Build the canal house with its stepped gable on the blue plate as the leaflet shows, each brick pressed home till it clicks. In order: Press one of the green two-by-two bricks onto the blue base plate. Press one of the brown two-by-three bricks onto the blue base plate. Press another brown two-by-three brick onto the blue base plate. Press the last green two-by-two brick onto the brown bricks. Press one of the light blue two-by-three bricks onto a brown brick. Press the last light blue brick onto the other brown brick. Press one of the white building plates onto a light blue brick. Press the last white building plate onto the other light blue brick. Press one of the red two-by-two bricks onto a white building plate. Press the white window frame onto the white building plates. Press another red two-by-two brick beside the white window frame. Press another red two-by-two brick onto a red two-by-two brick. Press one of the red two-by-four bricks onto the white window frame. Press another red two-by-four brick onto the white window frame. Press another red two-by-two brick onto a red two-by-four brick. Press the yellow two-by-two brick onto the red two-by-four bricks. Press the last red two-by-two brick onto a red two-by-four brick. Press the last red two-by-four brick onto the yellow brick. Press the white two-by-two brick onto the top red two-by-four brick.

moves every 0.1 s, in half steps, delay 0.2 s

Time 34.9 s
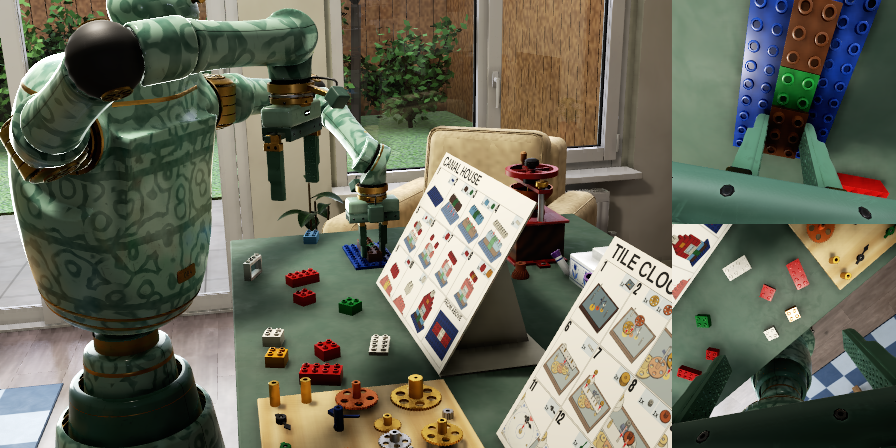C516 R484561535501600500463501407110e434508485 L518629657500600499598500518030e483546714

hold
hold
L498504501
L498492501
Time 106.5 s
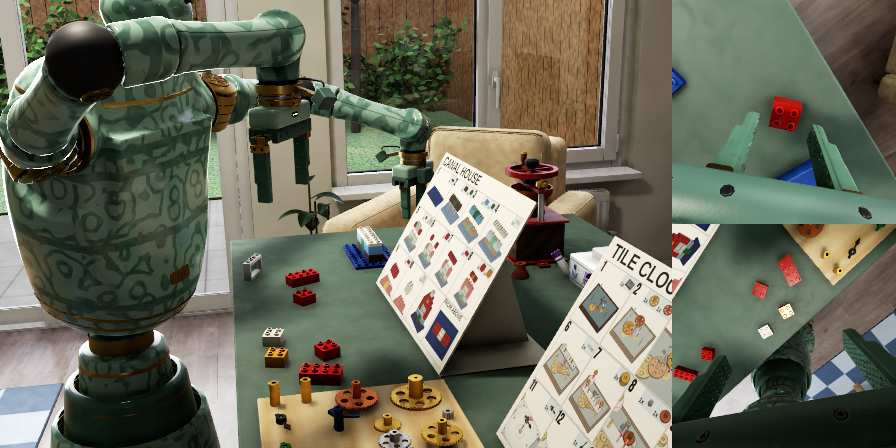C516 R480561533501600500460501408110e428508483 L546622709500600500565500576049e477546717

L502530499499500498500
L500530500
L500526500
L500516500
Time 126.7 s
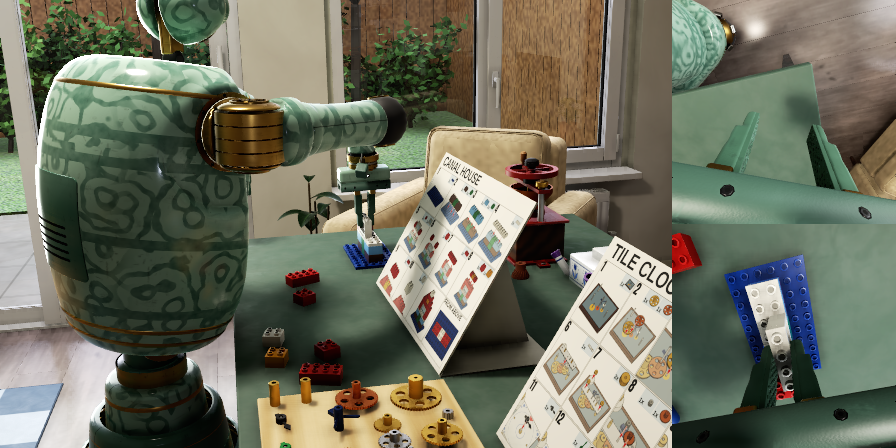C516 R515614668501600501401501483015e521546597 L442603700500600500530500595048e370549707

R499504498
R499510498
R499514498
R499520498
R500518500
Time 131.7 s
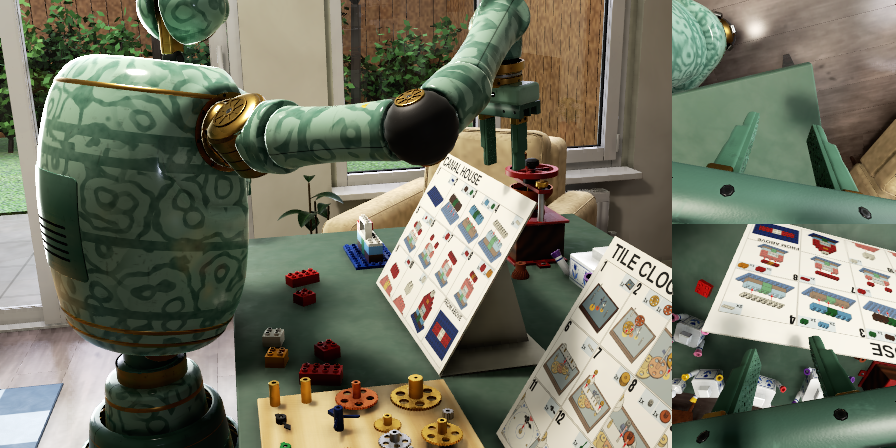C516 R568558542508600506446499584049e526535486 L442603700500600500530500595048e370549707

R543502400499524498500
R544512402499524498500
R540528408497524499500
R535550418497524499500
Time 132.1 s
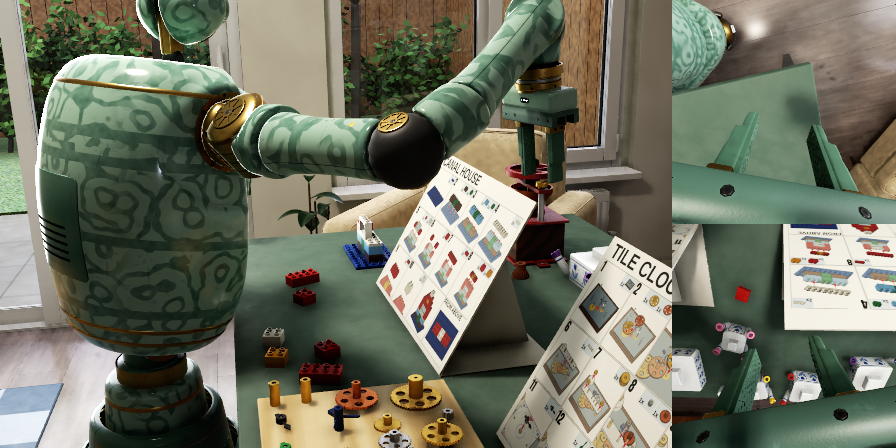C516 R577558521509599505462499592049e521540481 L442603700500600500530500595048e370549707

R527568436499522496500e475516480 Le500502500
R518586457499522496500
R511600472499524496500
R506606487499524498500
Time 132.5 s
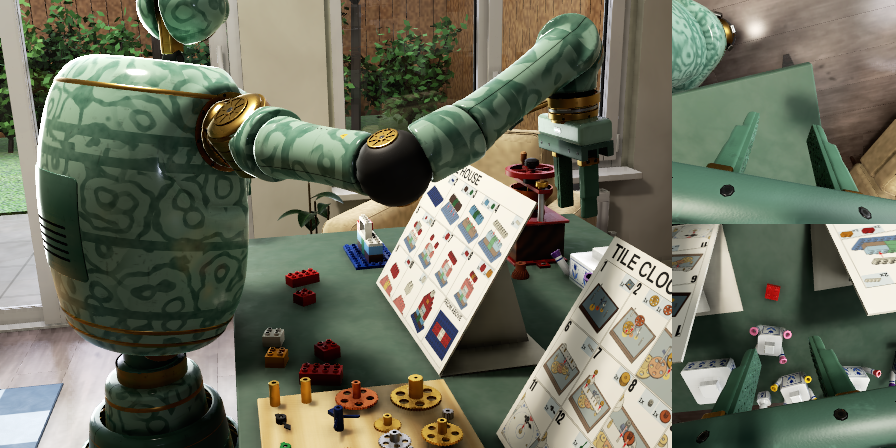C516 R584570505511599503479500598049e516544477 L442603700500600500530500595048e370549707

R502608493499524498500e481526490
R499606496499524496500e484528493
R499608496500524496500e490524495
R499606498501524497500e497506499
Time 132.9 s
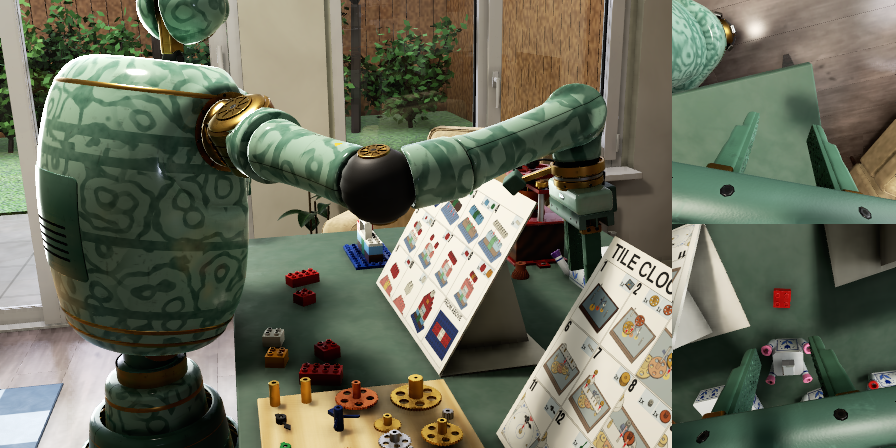C516 R585593503512599500497500600049e512549475 L442603700500600500530500595048e370549707

R500598496499522498500e505492502
R501578497499518498500e508488505
R499558496501512497500e508488503
R499530496501506497500e505494502
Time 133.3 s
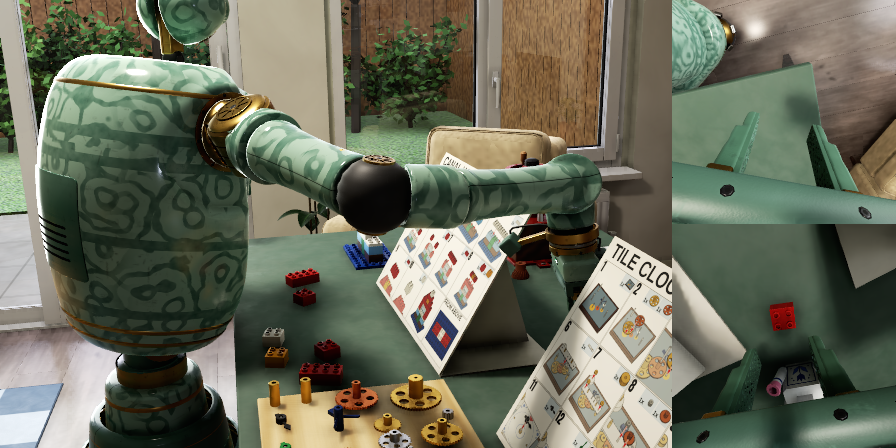C516 R585615503513599498514500599049e513549475 L442603700500600500530500595048e370549707

Re500500500
hold
R498500501
hold
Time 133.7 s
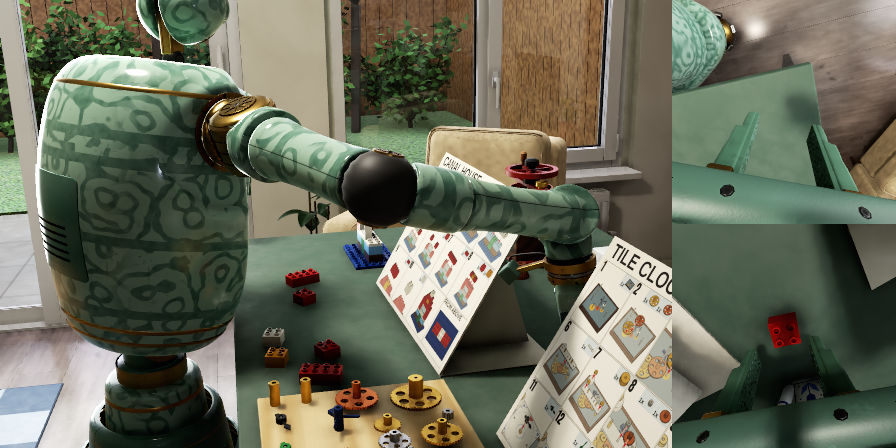C516 R585621502514599498518499598049e514548476 L442603700500600500530500595048e370549707

R500502500
R500512500
R498524501500502500500
R499530503e514488508
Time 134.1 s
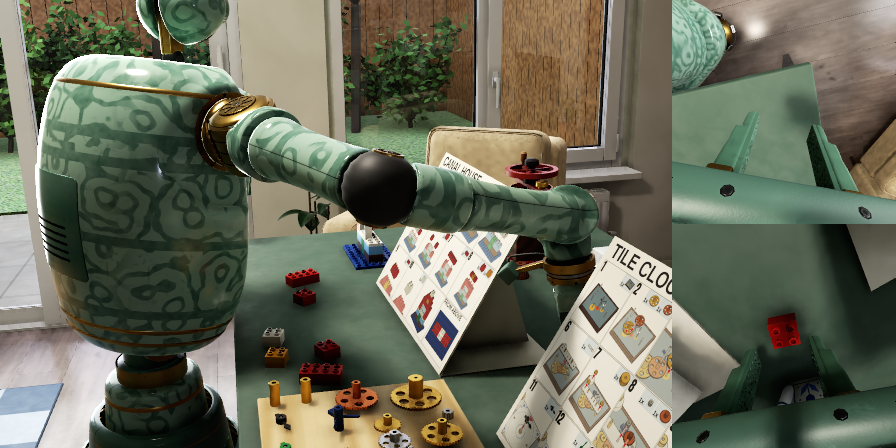C516 R585622503514599498518499598049e514548476 L442603700500600500530500595048e370549707

R499532503e514486509
R498532501e514492509
R498528501e512494508
R498516501
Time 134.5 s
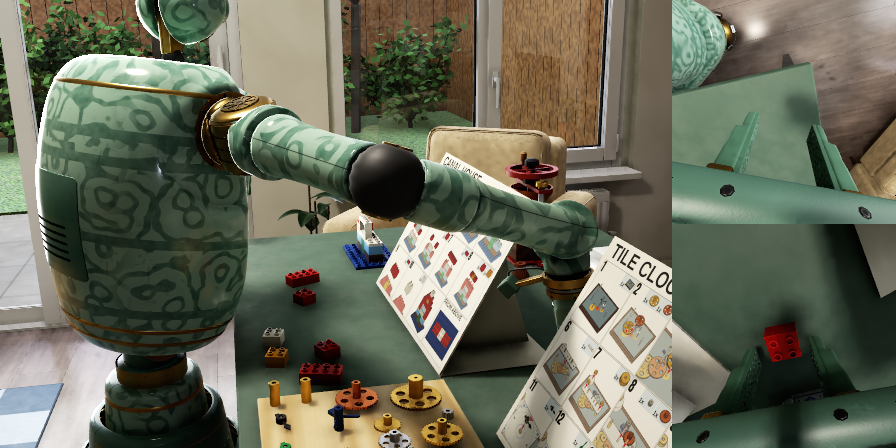C516 R585629503514599498519500598049e517546478 L442603700500600500530500595048e370549707

hold
hold
R500498500500500500460
R500500500500500500460
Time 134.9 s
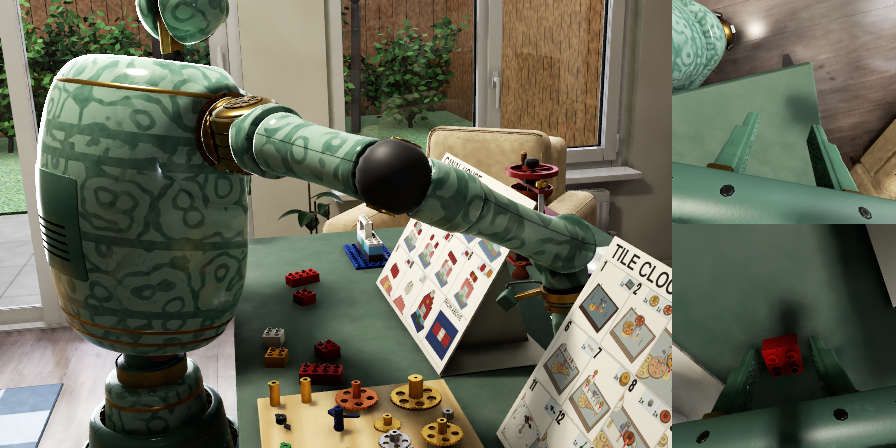C516 R585632503514599498519500598049e518545479 L442603700500600500530500595048e370549707

R500500500500500500460
R499500498500500500490
R499496498500500500490
R500478500500498500490
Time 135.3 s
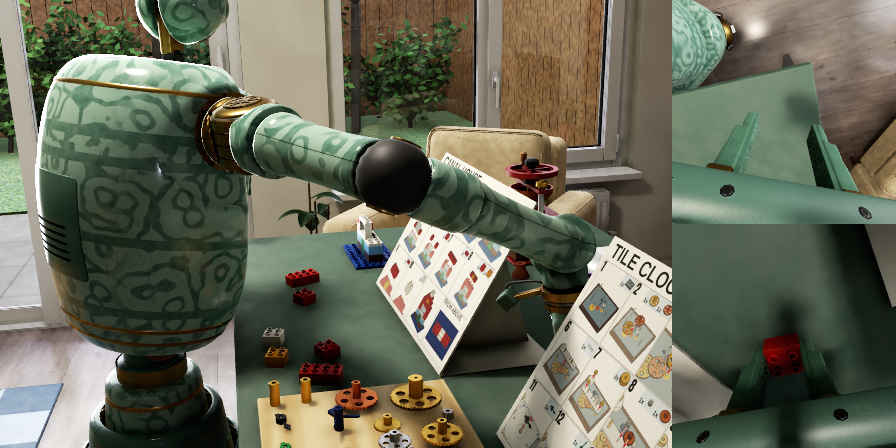C516 R585632503514599498519500598031e518545479 L442603700500600500530500595048e370549707

R501454502500494500500
R499430503500488500500
R499410503500480500500
R499400503501476502500
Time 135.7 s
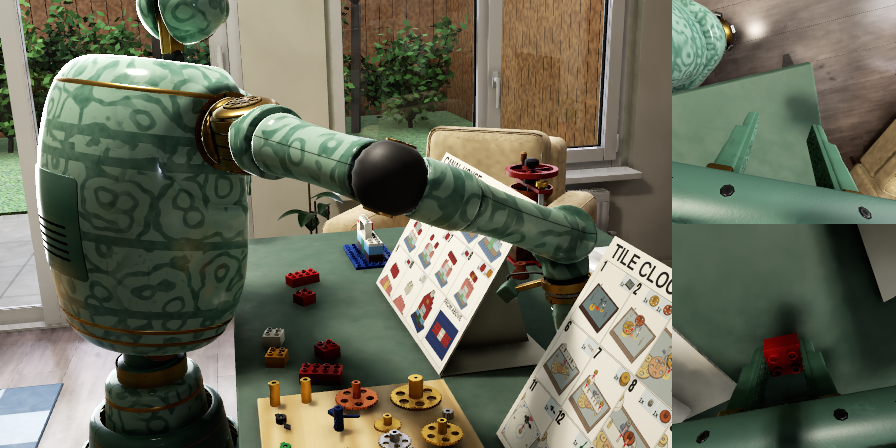C516 R585625503514599498515500599031e515545476 L442603700500600500530500595048e370549707

R501394502501476502500
R501394502501476502500
R499396503501476502500
R500392504501474502500
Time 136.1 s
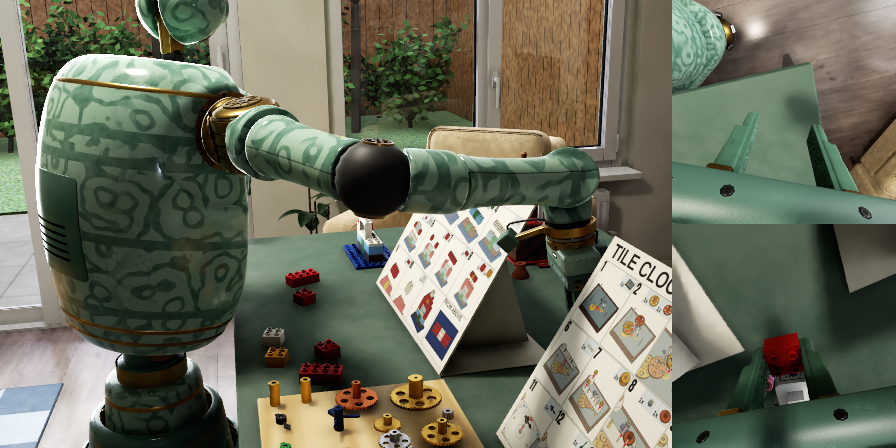C516 R585602503515599501498499600031e511544474 L442603700500600500530500595048e370549707

R500394504499474503500e514492509
R498396511498476501500
R493400522500476500500
R485412538501476502500
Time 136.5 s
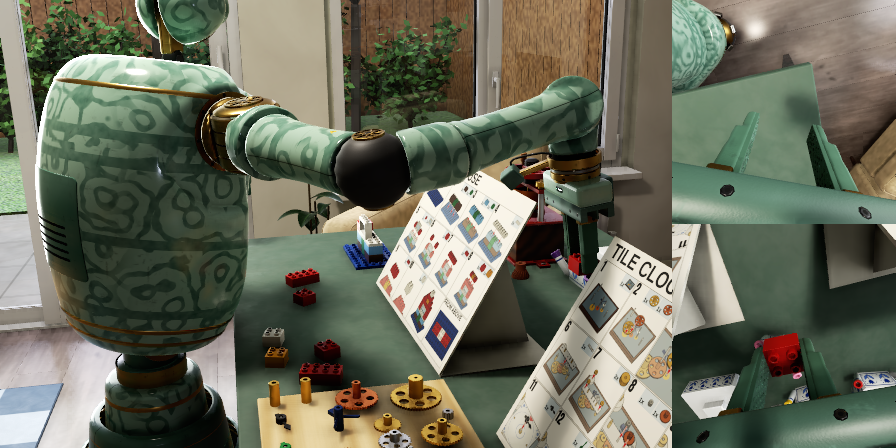C516 R584579504514599503479500598031e514541475 L442603700500600500530500595048e370549707

R477428556501478502500
R469450576500476500500
R461470588498476501500
R457484596501476502500
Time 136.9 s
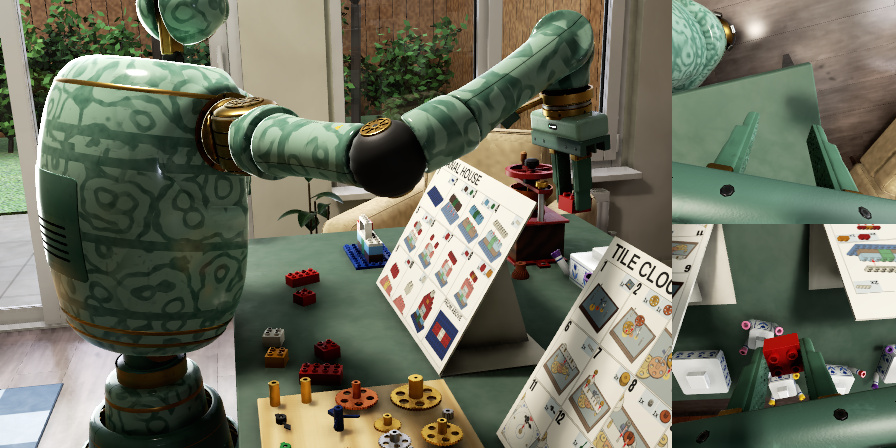C516 R581561514514599506462500593031e518538479 L442603700500600500530500595048e370549707

R456494598501476502500
R456500598501476502500
R456500598503474501500
R457500600503474501500
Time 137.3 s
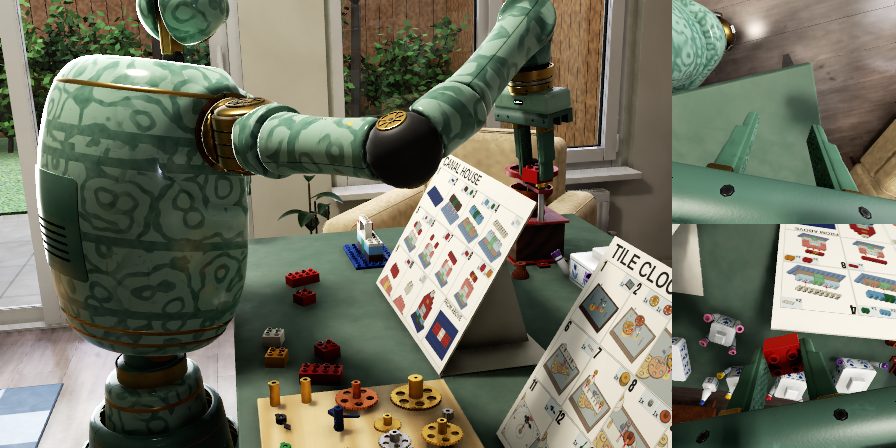C516 R572558534512599507446501584031e524537484 L442603700500600500530500595048e370549707

R455502601501476502500e537488546
R455502601501476502500e539486551
R454500599503474501500e539488558
R456504598503474501500
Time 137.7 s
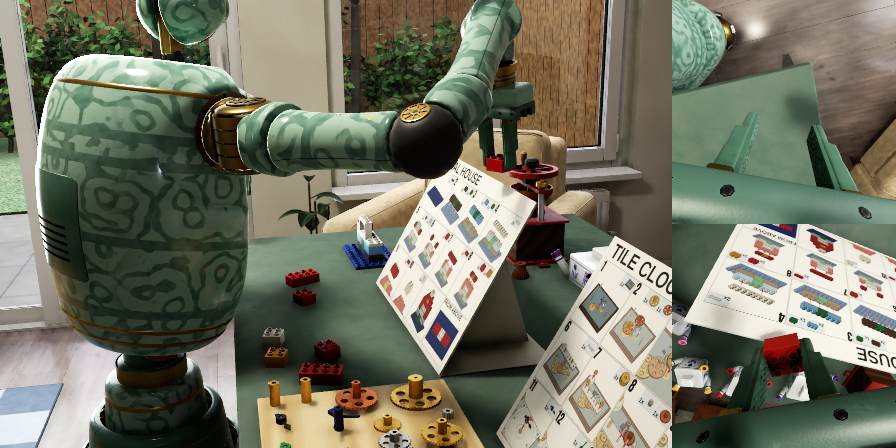C516 R562558556510599509431500573031e532535494 L443603700500600500530500595048e370549707

R457506600500476500500
R454512597500476500500
R455520594503476501500
R457530594503476501500
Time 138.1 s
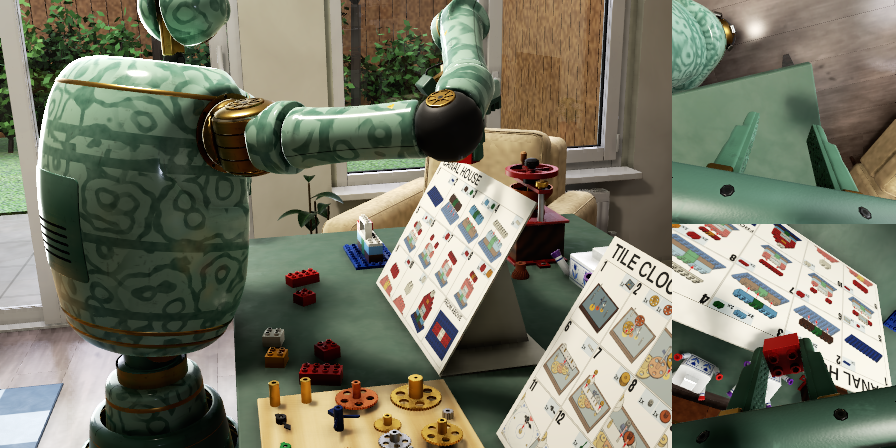C516 R553559578508599510419501558031e541534510 L442603700500600500530500595048e370550707

R459536593503474501500
R459542589502474499500
R458550587500476500500
R460554586501476502500
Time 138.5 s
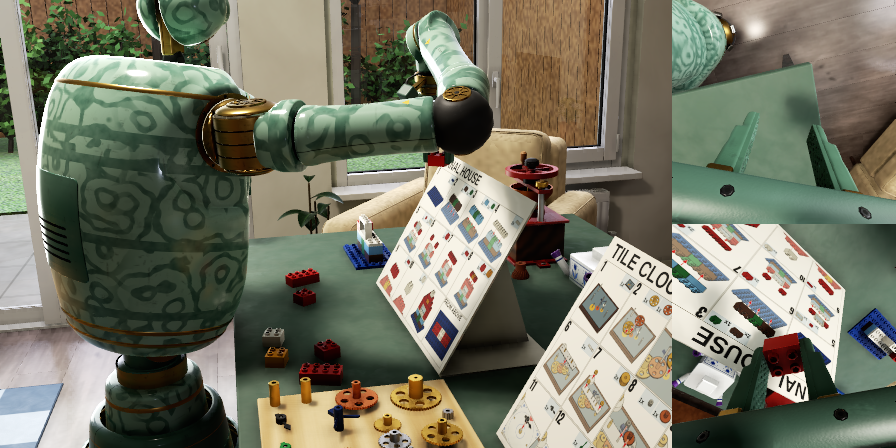C516 R544566599506599512409500541031e546537527 L442603700500600500530500595048e370550707

R463556583503476501500
R463556583502476499500
R461556583502476499500
R461556582502476499500
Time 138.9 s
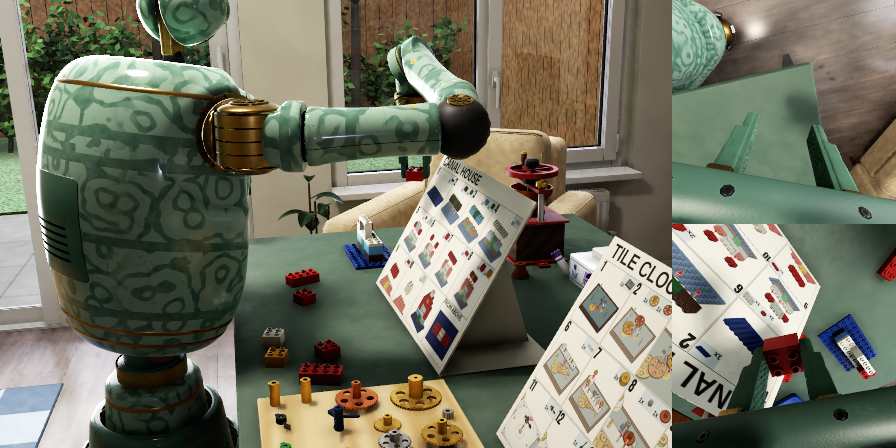C516 R536578617503599513403500524031e547543545 L442603700500600500530500595048e370550707

R462556581502476499500
R463556583502474499500e474536577
R463556583502474499500
R464556578502476499500
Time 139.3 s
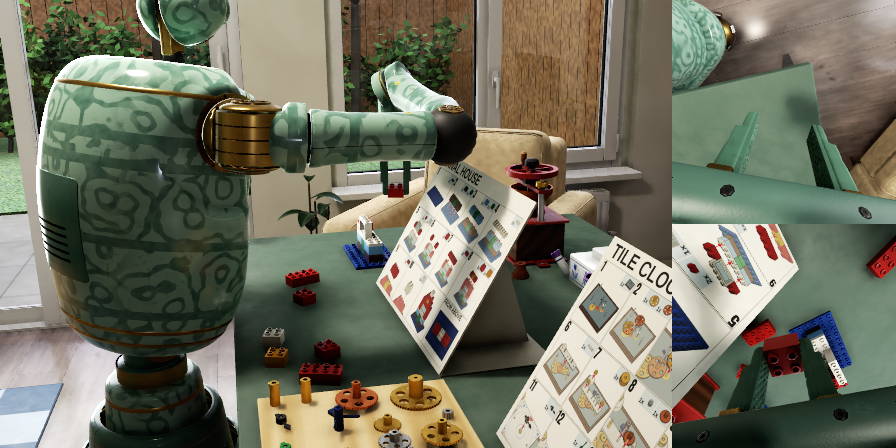C516 R528590636501599513400500505031e543549562 L442603700500600500530500595048e370549707

R467556570502478499500
R475550557502482499500
R484538536502488499500
R492522518
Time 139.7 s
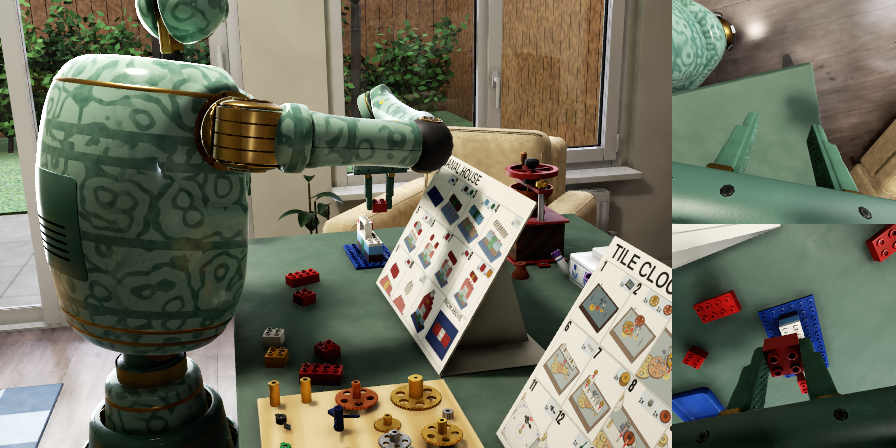C516 R520602653498599513401500488031e536555577 L442603700500600500530500595048e370549707

hold
hold
hold
R501500497500498500500
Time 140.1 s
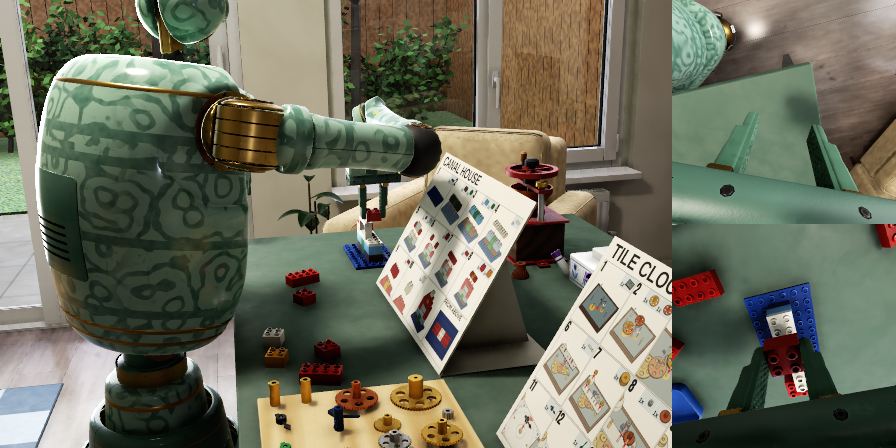C516 R519606656498599513401500484031e534556579 L442603700500600500530500595048e370549707

R501502497
R499512498
R500524496
R500530496
R499530498502500499500
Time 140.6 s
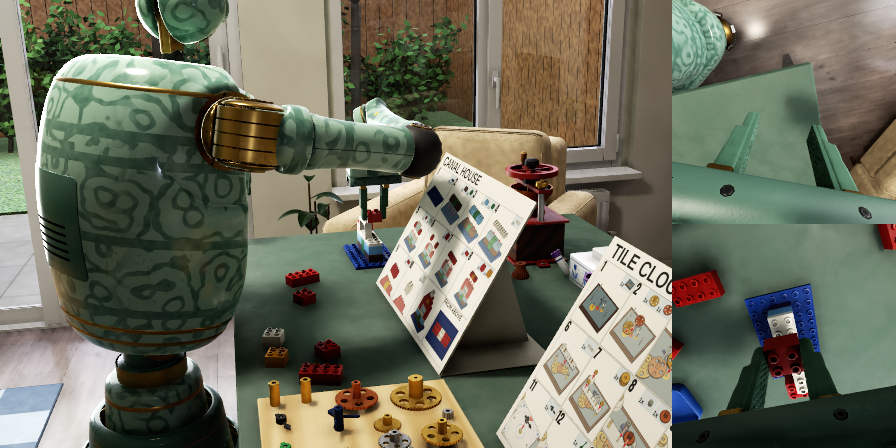C516 R519608656498599513401500483031e534558578 L442603700500600500530500595048e370549707

R500530500
R500530500
R498518501
R498508501
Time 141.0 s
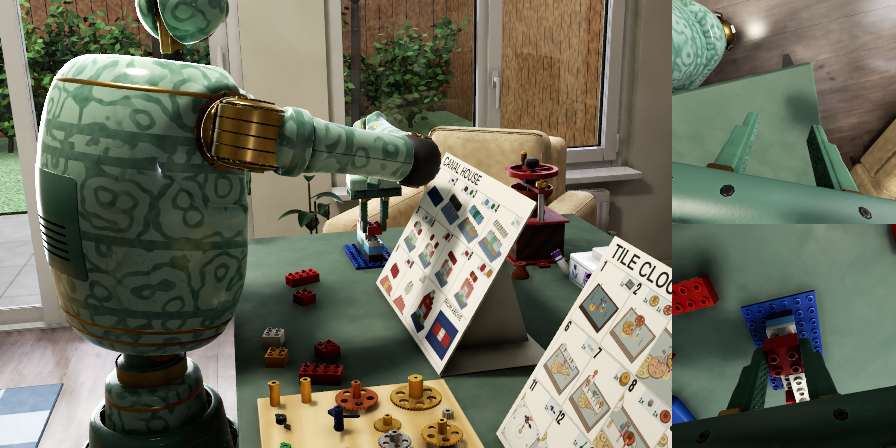C516 R519615656498599514401500483031e533562578 L442603700500600500530500595048e370549707

R498502501
R500502500
hold
hold
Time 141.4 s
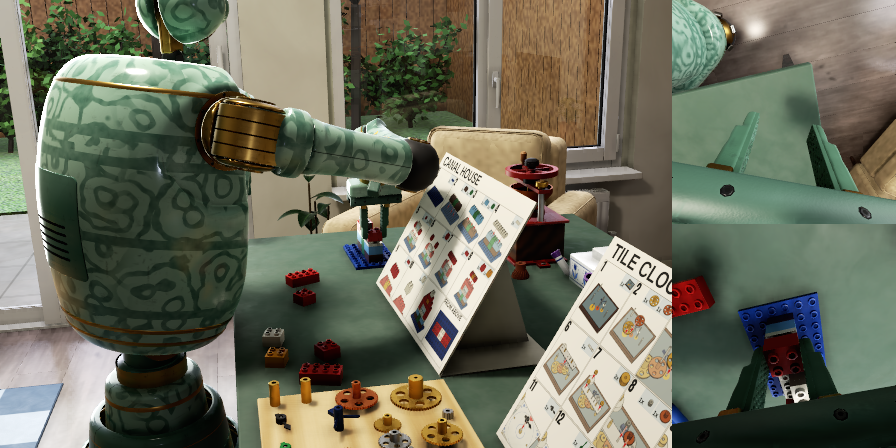C516 R519617656498599514401500483031e533563578 L442603700500600500530500595048e370549707

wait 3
R498500501
hold
R497500499
hold
R501500497
R501504497
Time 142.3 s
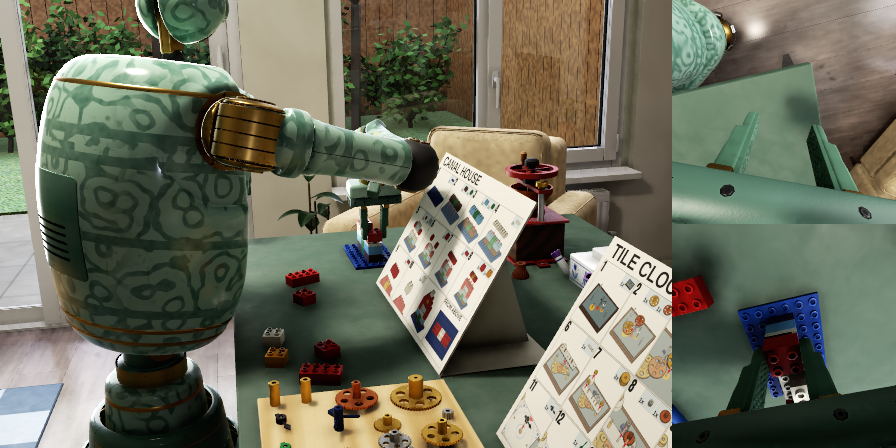C516 R519617656498599514401500483031e533563578 L442603700500600500530500595048e370549707

R500510500
R500516500
R499520498
R499518498
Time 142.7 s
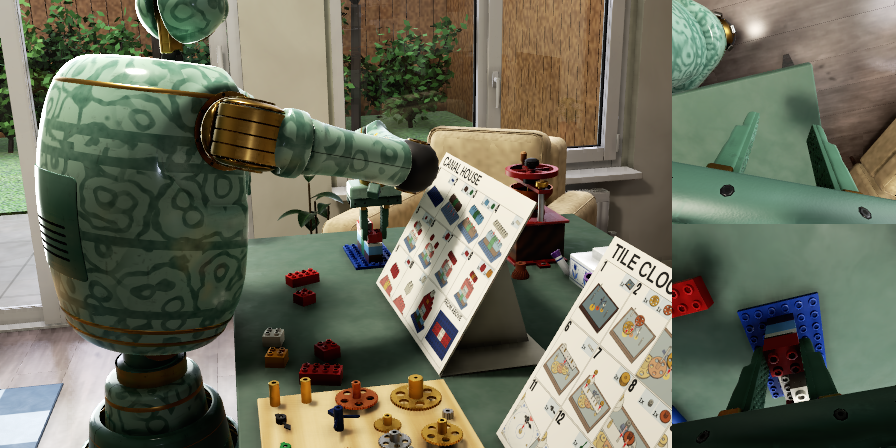C516 R519618656498599514401500483031e533563578 L442603700500600500530500595048e370549707

R499516498
R500504500
R500492500
R499490498
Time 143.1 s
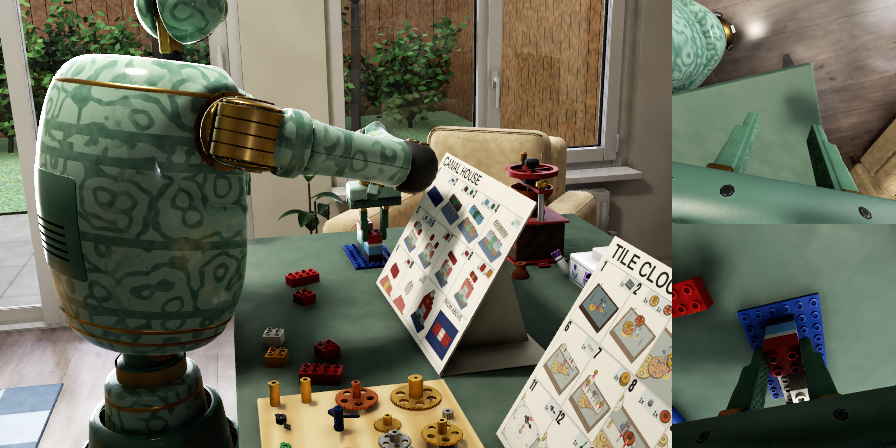C516 R519618656498599514401501483031e533563578 L442603700500600500530500595048e370549707

hold
hold
hold
hold
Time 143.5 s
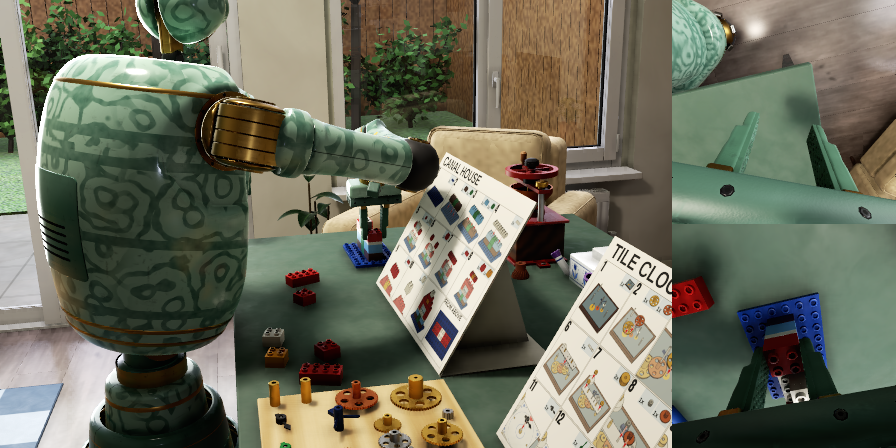C516 R519617656498599514401500483031e533562578 L442603700500600500530500595048e370549707

hold
R500496500
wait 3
R499502498
R499506498502500499518
R500506500
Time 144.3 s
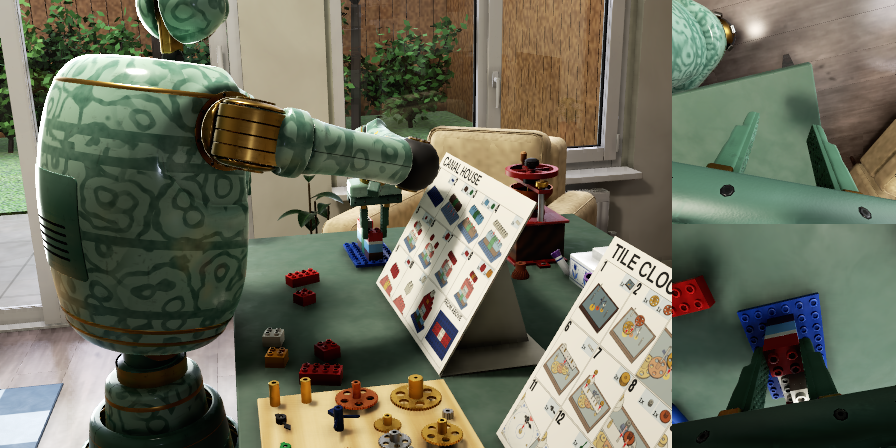C516 R519617656498599514401500483031e533562578 L442603700500600500530500595048e370549707

hold
hold
R499494498 L500500496
R499472498 L507502480500502500500
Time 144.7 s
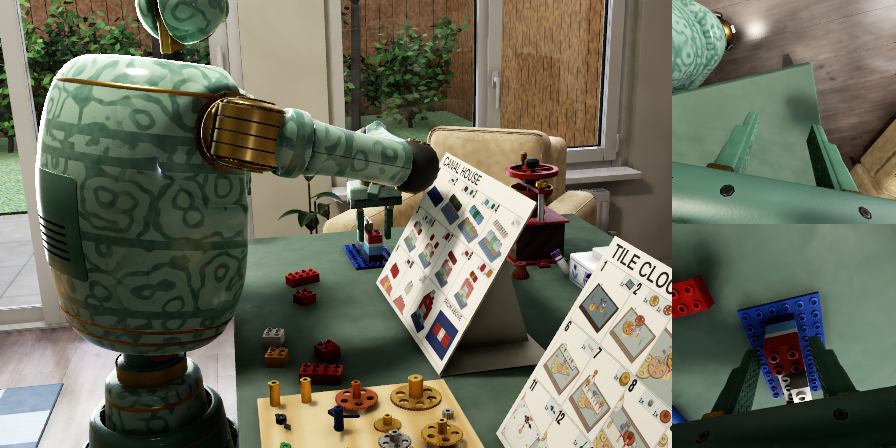C516 R519618656498599515401501483049e533563578 L442603700500600500530500595048e370549707

R499448498e507478502 L515506462500506500500
R502442493498500501500 L525510441500510500500
R507444484 L531512424500512500500
R515452460497500499500 L536514415500514500500
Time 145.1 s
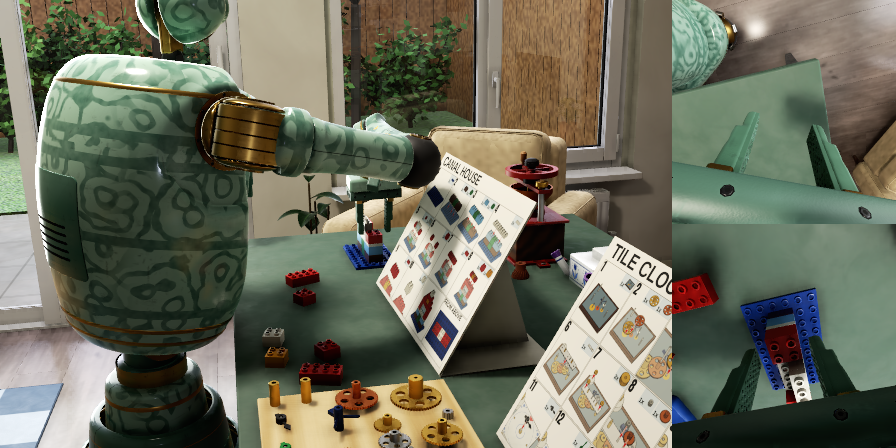C516 R519611656498599515401501483049e534559577 L445604694500600500533500594048e375551708

R522458434496500500500 L537516411500516500500
R528464416 L536516409500516500500
R531468407494500500500 L538516408499514498500
R533470402494500500500 L538516408499514498500
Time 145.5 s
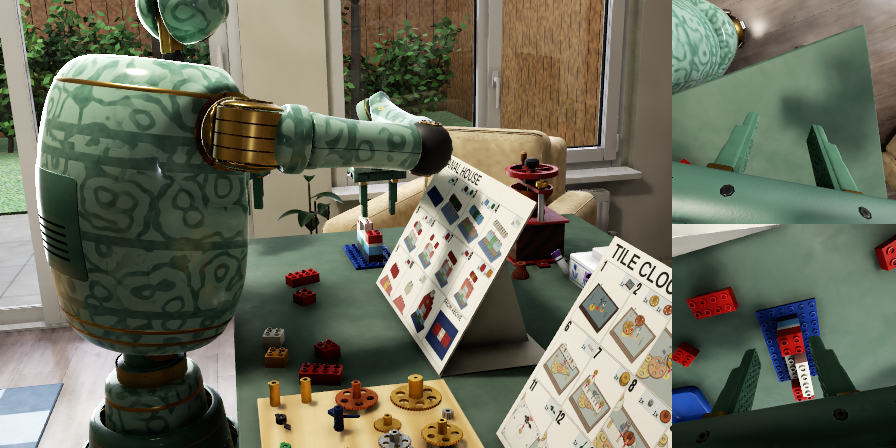C516 R523600645499599513401501483049e541553566 L452608675500600500543500590048e391555709

R534470399494500500500 L538516408500516500500
R534470399494500500500e517482410 L538514408500516500500
R532470400494500500500e511482410 L538514410497514499500
R530472401494500500500e504480411 L537516411497514499500
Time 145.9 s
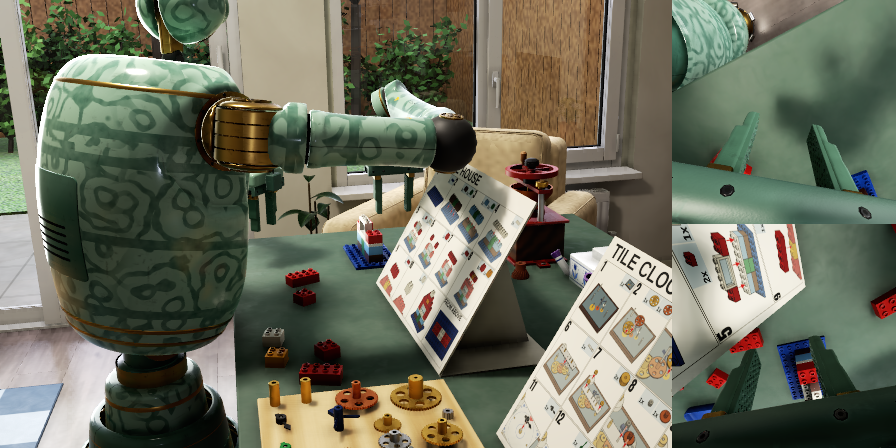C516 R530594624499600509401501483049e546548547 L461612655500600501553500585048e412560705

R532472400494500500500 L538518408500514500500
R535472401494500500500 L538516410500514500500
R534472399492500501500 L537516411499516498500
R533474402493500498500 L536516409499516498500
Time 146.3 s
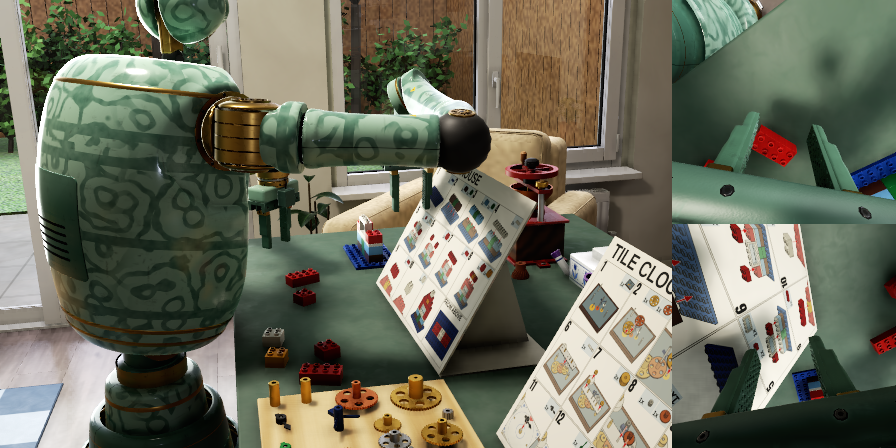C516 R537588602499600506401500483049e546543526 L469616635499600500562500578048e433564694

R530478409494500500500 L537516411499514498500e567524429
R523488427 L536516415499514498500e558526428
R517498449496500500500 L534514421499514498500e548520430
R509502473 L527510436500510500500e535514441
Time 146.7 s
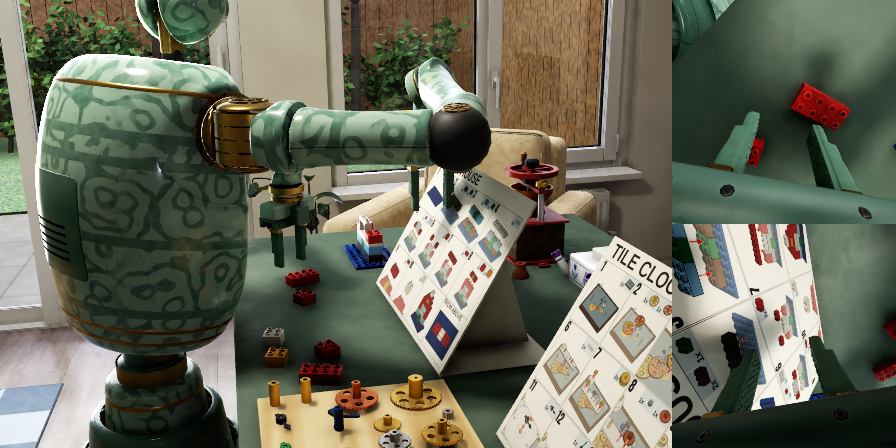C516 R543583581499600501401500483049e541540509 L477619615500600500571500571048e448568679

L520508456498508501500
L510504477
hold
L500500500499500498500
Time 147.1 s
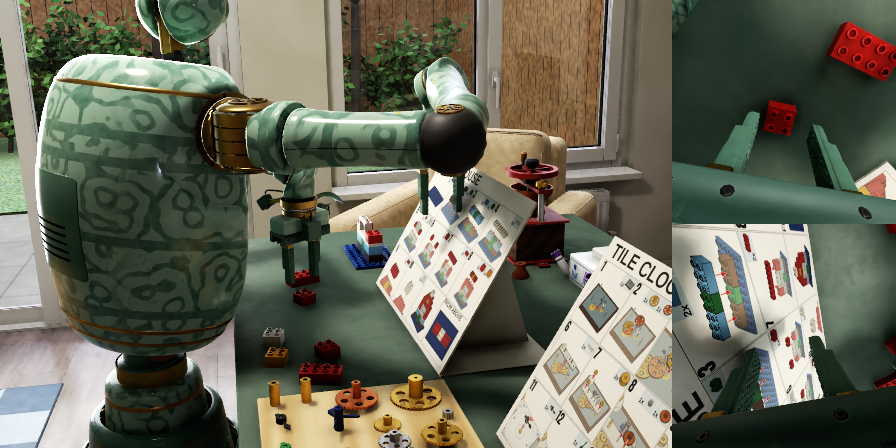C516 R545583576500600500401500483049e540540506 L482622602499600500576501565048e454570669

L498500501
hold
hold
hold
